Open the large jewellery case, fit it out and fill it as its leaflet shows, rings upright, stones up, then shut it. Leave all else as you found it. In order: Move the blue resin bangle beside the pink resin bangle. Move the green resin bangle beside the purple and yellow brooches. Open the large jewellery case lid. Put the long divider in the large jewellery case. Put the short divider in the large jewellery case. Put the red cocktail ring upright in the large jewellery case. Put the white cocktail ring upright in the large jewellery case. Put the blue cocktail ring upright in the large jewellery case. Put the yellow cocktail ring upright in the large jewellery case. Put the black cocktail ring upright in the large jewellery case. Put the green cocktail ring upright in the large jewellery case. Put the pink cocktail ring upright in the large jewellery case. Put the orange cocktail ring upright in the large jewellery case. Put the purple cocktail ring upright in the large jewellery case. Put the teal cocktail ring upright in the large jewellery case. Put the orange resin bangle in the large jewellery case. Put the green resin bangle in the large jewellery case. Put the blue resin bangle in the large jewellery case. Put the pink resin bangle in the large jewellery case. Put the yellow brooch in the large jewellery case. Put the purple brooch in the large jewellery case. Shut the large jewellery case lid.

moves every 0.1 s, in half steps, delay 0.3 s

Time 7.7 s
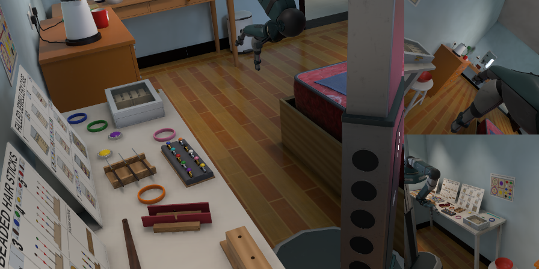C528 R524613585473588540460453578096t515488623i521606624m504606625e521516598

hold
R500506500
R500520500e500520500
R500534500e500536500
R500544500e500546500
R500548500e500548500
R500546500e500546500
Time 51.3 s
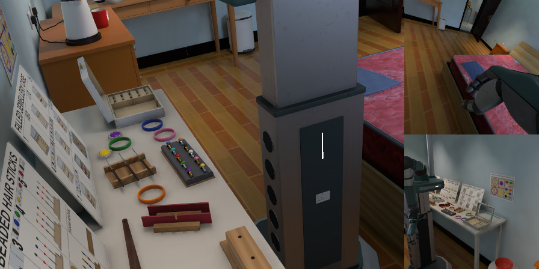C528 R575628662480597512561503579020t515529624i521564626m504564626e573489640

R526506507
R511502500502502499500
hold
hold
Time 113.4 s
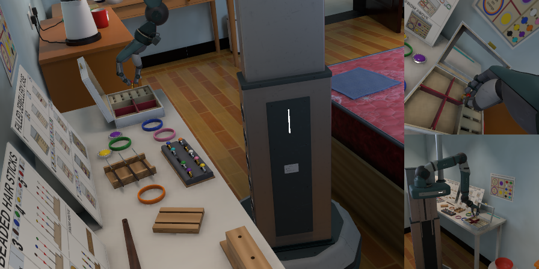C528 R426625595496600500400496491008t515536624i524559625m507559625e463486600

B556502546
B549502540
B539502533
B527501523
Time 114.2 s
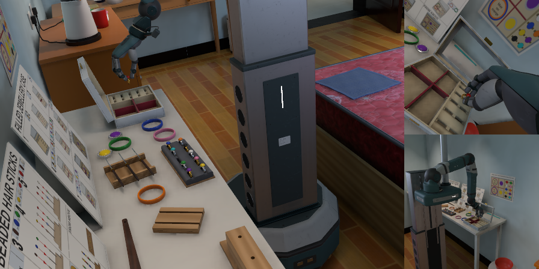C528 R420625607497600499406496467008t515536624i524559625m507559625e455486622

hold
hold
hold
R497500499 B500500500
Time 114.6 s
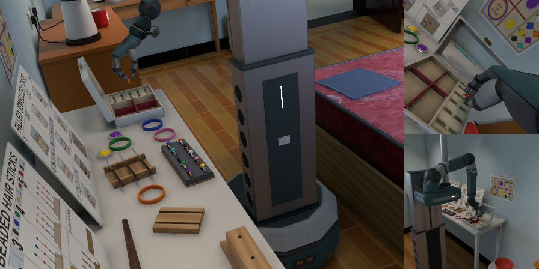C528 R420625607497600499406496467008t515536624i524559625m507559625e455486623

R484506493
R466512485
R449516479
R443520475500498500500
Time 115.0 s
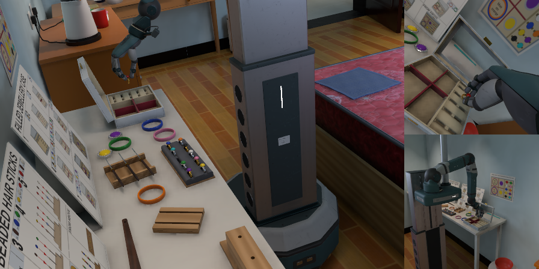C528 R420625607497600499406496467008t515536624i524559625m507559625e455486623

R451516479
R466512485
R482504492500500500500
hold
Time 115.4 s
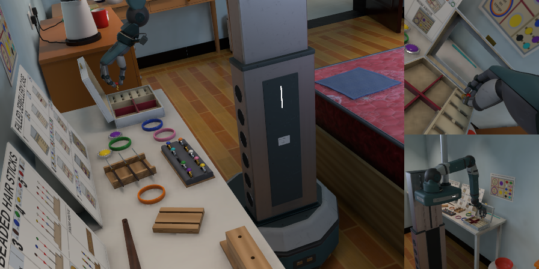C528 R409629603497600499406497467008t515536624i524559625m507559625e454490622

hold
hold
R501518502t499504499i500499500m500497499
R503534501
R501536502
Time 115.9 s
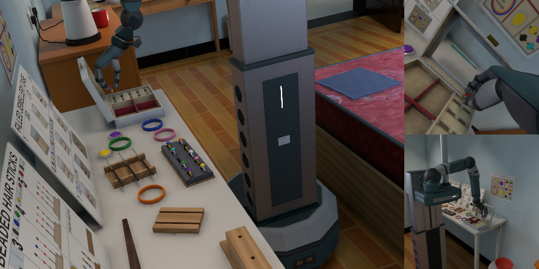C528 R406630601497600499406497467008t515536624i524559625m507559625e453493622

R500530500t499504499i499499500
R500522500m499496499
R503516501
R503514501t500503499m500497499
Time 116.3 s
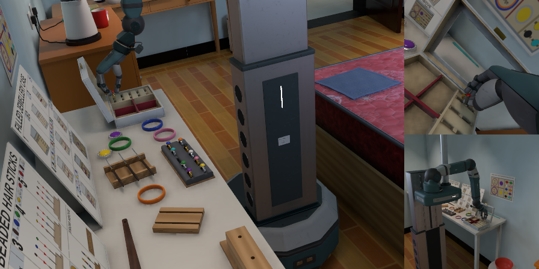C528 R406636601497600499406497467007t515537624i524559625m507559625e452498622

R500512500
R500508500
hold
hold
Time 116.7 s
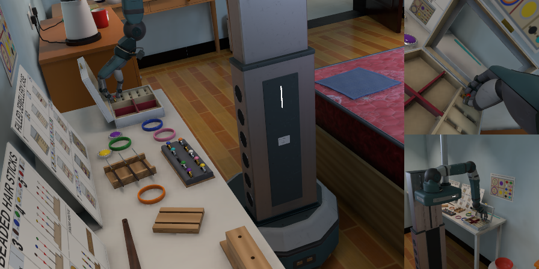C528 R406640601497600499406497467007t515537624i523558625m506558625e452502622

Rt500502499m500498499
Rt500501500m500499500
Rt500499500i500501500m500501500
Rt500497500i500504500m500503500
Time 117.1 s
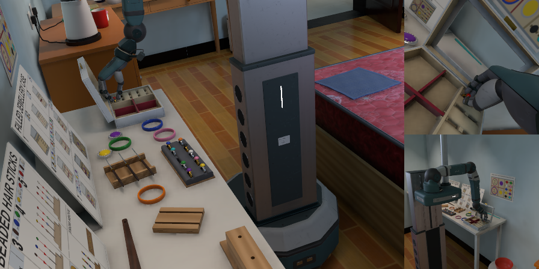C528 R406641601497600499406497467007t515536624i523558625m507558625e452503622

Rm500503500
Ri500502500
Rt500498500m500502500
Ri500499500
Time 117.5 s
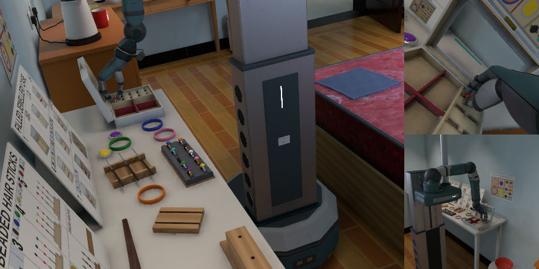C528 R406641601497600499406497467010t515535624i523559625m507559625e452503622

R500498500m500502500
R500492500
R500482500
R502466499
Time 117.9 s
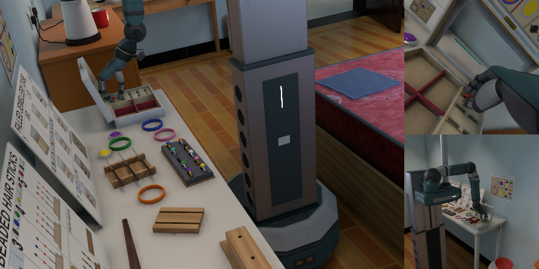C528 R406641601497600499406497467014t515532624i523562625m507561625e452503622

R500456500m500499500
R500458500i501501500
R500466500
R500480500
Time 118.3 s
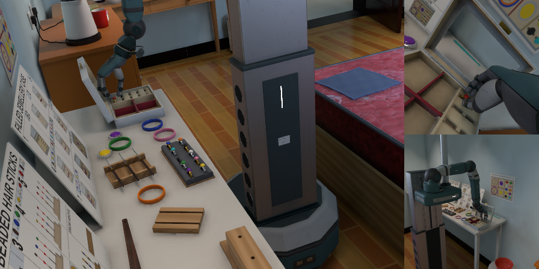C528 R406637601497600499406497467015t515532624i523561625m507563625e452499622

hold
hold
hold
R520502503t500499500m500501500
